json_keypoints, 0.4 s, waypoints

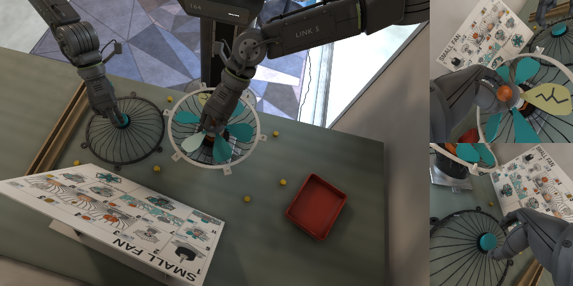R 480 -191 101, 0 0 -100, 81 58 0, 55, tips 12 5 104, 20 73 106, 5 73 105, -8 34 56, -18 33 50. L 463 83 159, -2 1 -100, -91 41 2, 33, tips 11 -17 104, 20 -63 105, 5 -62 105, -8 -34 50, -18 -34 45. Base. Camera 793 144 732, -42 -7 -90, -25 97 4
{"right": {"points": [479.9, -191.4, 221.0, 449.3, -213.4, 101.0, 510.4, -169.5, 101.0], "thumb": [12.2, 5.2, 104.3], "index": [19.6, 73.1, 105.6], "middle": [4.8, 73.3, 105.4], "ring": [-8.0, 34.1, 55.6], "little": [-18.2, 33.1, 49.6]}, "left": {"points": [464.5, 81.1, 279.3, 438.5, 93.5, 159.9, 486.7, 72.0, 158.8], "thumb": [11.3, -17.0, 103.6], "index": [20.2, -62.6, 105.2], "middle": [5.3, -62.3, 105.3], "ring": [-8.4, -33.5, 50.1], "little": [-18.3, -33.6, 45.4]}, "base": [0.0, 0.0, 0.000]}

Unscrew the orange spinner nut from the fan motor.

{"right": {"points": [479.4, -192.1, 221.0, 448.8, -214.2, 101.0, 509.9, -170.2, 100.9], "thumb": [12.1, 5.3, 104.3], "index": [19.6, 73.0, 105.7], "middle": [4.8, 73.8, 105.4], "little": [-17.3, 33.2, 49.9]}, "left": {"points": [463.8, 82.8, 280.8, 458.9, 109.3, 160.8, 469.4, 56.4, 160.8], "thumb": [12.3, -16.5, 103.8], "index": [20.2, -62.7, 105.2], "middle": [5.2, -61.6, 105.1], "ring": [-8.3, -33.4, 54.6], "little": [-17.5, -32.6, 50.1]}, "base": [-0.2, -0.1, 0.000]}
